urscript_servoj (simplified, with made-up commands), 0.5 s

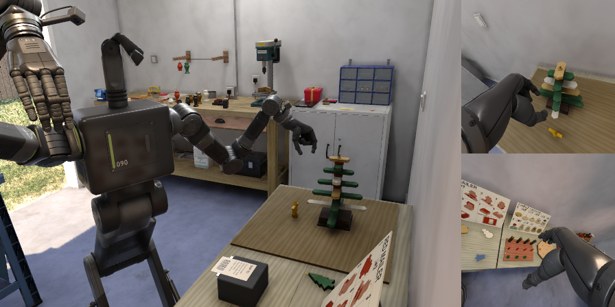R joints 123 45 -66 86 -95 111 -141, 438 -261 603, 0 0 -100, 100 0 0, 96, tips 15 -12 123, 21 106 124, 4 106 125, -13 107 122, -28 104 102. L joints -16 41 74 121 44 -102 43, 226 626 279, 39 -14 -91, -34 -94 0, 23, tips 15 -21 124, 15 -73 125, 6 -44 74, -10 -41 66, -21 -39 60. Torso joints 355. Base. Camera 1117 -381 739, -77 55 -33, 60 80 -4
right: servoj([2.1447, 0.7879, -1.1462, 1.5024, -1.6533, 1.9350, -2.4540])
right: rq_move(0)
right: set_thumb([0.015, -0.012, 0.123])
right: set_index([0.021, 0.106, 0.124])
right: set_middle([0.004, 0.106, 0.125])
right: set_ring([-0.013, 0.107, 0.122])
right: set_little([-0.028, 0.104, 0.102])
left: servoj([-0.2741, 0.7165, 1.2842, 2.1038, 0.7663, -1.7826, 0.7542])
left: rq_move(195)
left: set_thumb([0.015, -0.021, 0.124])
left: set_index([0.015, -0.073, 0.125])
left: set_middle([0.006, -0.044, 0.074])
left: set_ring([-0.010, -0.041, 0.066])
left: set_little([-0.021, -0.039, 0.060])
set_torso([0.355])
set_base([0.000, 0.000, 0.0000])

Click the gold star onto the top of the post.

right: servoj([2.1436, 0.7887, -1.1463, 1.5044, -1.6536, 1.9342, -2.4530])
left: servoj([-0.3854, 0.5447, 1.2729, 2.0595, 0.9154, -1.6225, 0.3101])
left: rq_move(194)
left: set_thumb([0.016, -0.021, 0.124])
left: set_little([-0.022, -0.039, 0.060])
set_base([0.000, 0.000, -0.0001])
